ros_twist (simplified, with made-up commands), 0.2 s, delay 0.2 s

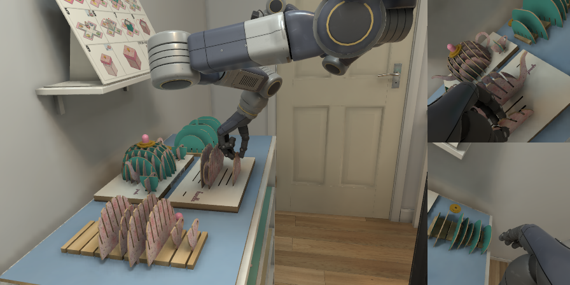R 540 -270 315, 0 0 -100, 100 0 0, 96, tips 15 -12 123, 21 106 124, 4 106 125, -13 107 122, -28 104 102. L 406 37 102, -9 -5 -99, -98 -18 10, 9, tips 15 -33 124, 21 -57 124, 4 -57 125, -10 -40 66, -21 -39 60. Base. Camera -56 787 436, 56 -77 -32, -82 -57 -6

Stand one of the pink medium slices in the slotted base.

right_twist: {linear: {x: 0.000, y: 0.000, z: 0.000}, angular: {x: 0.00, y: 0.00, z: 0.00}}
right_gripper: {position: 0.096}
right_thumb: {thumb_x: 0.000, thumb_y: 0.000, thumb_z: 0.000}
right_index: {index_x: 0.000, index_y: 0.000, index_z: 0.000}
right_middle: {middle_x: 0.000, middle_y: 0.000, middle_z: 0.000}
right_ring: {ring_x: 0.000, ring_y: 0.000, ring_z: 0.000}
right_little: {little_x: 0.000, little_y: 0.000, little_z: 0.000}
left_twist: {linear: {x: 0.004, y: 0.013, z: 0.076}, angular: {x: 0.00, y: 0.00, z: 0.00}}
left_gripper: {position: 0.013}
left_thumb: {thumb_x: 0.000, thumb_y: 0.000, thumb_z: 0.000}
left_index: {index_x: 0.007, index_y: -0.010, index_z: 0.001}
left_middle: {middle_x: 0.005, middle_y: -0.010, middle_z: 0.000}
left_ring: {ring_x: 0.000, ring_y: 0.000, ring_z: 0.000}
left_little: {little_x: 0.000, little_y: 0.000, little_z: 0.000}
cmd_vel: {linear: {x: 0.000, y: 0.000}, angular: {z: 0.00}}
